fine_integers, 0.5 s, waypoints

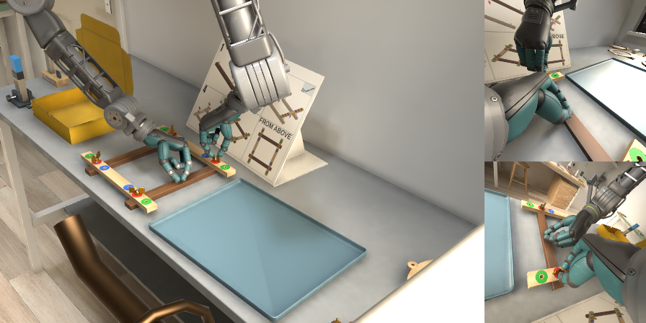R 158 -69 853, 0 -1 -100, -87 50 -1, 1, tips 16 35 123, 16 58 124, 6 44 74, -10 40 65. L 43 -89 824, -11 -62 -77, -98 18 -1, 0, tips 19 -39 122, 17 -54 122, 7 -44 73, -10 -41 65. Base. Camera -464 -1223 1599, 45 74 -51, 85 -52 0
15760,-6880,85265,15694,-27212,96,99,1570,3485,12287,1619,5807,12431,615,4360,7364,-998,4030,6549,4284,-8884,82402,16310,-19675,5879,0,1919,-3895,12212,1729,-5404,12240,657,-4351,7269,-994,-4072,6500,0,0,0

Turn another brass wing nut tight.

15557,-7052,85230,6145,-30820,21,733,1469,3089,12420,1550,6226,12553,615,4356,7463,-999,4028,6559,3822,-8593,81295,16388,-19744,5622,698,1468,-3131,12406,1537,-6239,12529,657,-4350,7278,-992,-4072,6510,0,4,0
